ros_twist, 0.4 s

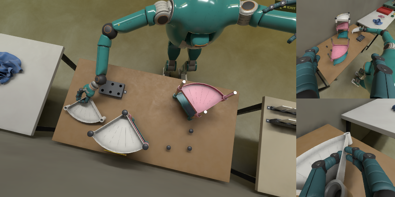R 505 -789 77, 45 -73 -51, -85 -53 1, 2, tips 0 -13 146, 12 5 146, -12 7 147. L 325 186 638, 41 -70 -58, -86 -51 0, 126, tips 0 75 145, 12 -74 147, -12 -74 147. Base. Camera 745 -308 1208, -22 -1 -98, -1 100 -1

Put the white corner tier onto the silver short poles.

right_twist: {linear: {x: 0.002, y: 0.000, z: 0.033}, angular: {x: 0.00, y: -0.01, z: 0.00}}
right_gripper: {position: 0.000}
right_thumb: {thumb_x: 0.000, thumb_y: 0.079, thumb_z: -0.066}
right_index: {index_x: 0.000, index_y: -0.065, index_z: -0.040}
right_middle: {middle_x: 0.000, middle_y: -0.067, middle_z: -0.048}
left_twist: {linear: {x: 0.000, y: 0.000, z: 0.000}, angular: {x: 0.00, y: 0.00, z: 0.00}}
left_gripper: {position: 0.126}
left_thumb: {thumb_x: 0.000, thumb_y: 0.000, thumb_z: 0.000}
left_index: {index_x: 0.000, index_y: 0.000, index_z: 0.000}
left_middle: {middle_x: 0.000, middle_y: 0.000, middle_z: 0.000}
cmd_vel: {linear: {x: 0.000, y: 0.000}, angular: {z: 0.000}}
